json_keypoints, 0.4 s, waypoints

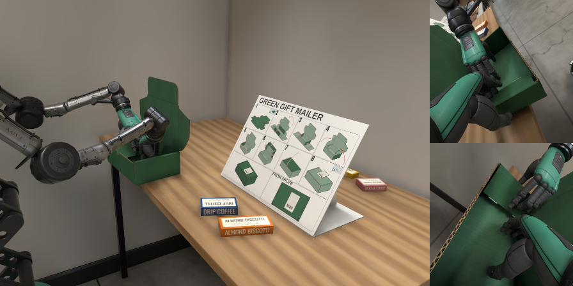R 558 -62 797, 10 0 -99, 5 100 1, 77, tips 14 2 124, 21 93 126, 4 94 125, -13 95 121, -28 96 106. L 536 85 831, 1 0 -100, -14 99 0, 58, tips 15 -21 124, 21 -99 126, 4 -88 125, -12 -83 121, -28 -90 109. Base. Camera 159 -1134 1265, 50 80 -32, 85 -53 1
{"right": {"points": [545.9, -63.0, 916.4, 555.9, -110.8, 796.6, 560.6, -14.2, 797.5], "thumb": [14.3, 1.8, 124.2], "index": [20.6, 92.9, 125.5], "middle": [4.0, 94.1, 125.2], "ring": [-12.7, 94.6, 121.4], "little": [-28.1, 96.1, 106.4]}, "left": {"points": [533.9, 85.1, 950.5, 530.2, 123.5, 830.4, 541.1, 46.5, 830.6], "thumb": [15.2, -20.8, 124.5], "index": [21.1, -99.4, 126.2], "middle": [4.2, -87.7, 125.0], "ring": [-12.4, -83.0, 121.4], "little": [-27.8, -90.2, 108.9]}, "base": [0.0, 0.0, 0.000]}

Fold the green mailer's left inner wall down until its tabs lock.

{"right": {"points": [546.2, -63.5, 904.0, 554.8, -114.1, 784.8, 559.9, -15.2, 784.3], "thumb": [15.4, -0.1, 124.2], "index": [20.8, 92.3, 125.6], "middle": [4.1, 93.5, 125.2], "ring": [-12.7, 94.2, 121.8], "little": [-28.0, 96.9, 106.0]}, "left": {"points": [536.9, 86.7, 934.8, 532.7, 124.4, 814.9, 543.8, 49.8, 814.7], "thumb": [15.3, -23.0, 124.5], "index": [20.9, -103.4, 125.3], "middle": [4.2, -87.6, 125.1], "ring": [-12.4, -81.7, 121.7], "little": [-27.7, -90.4, 109.0]}}
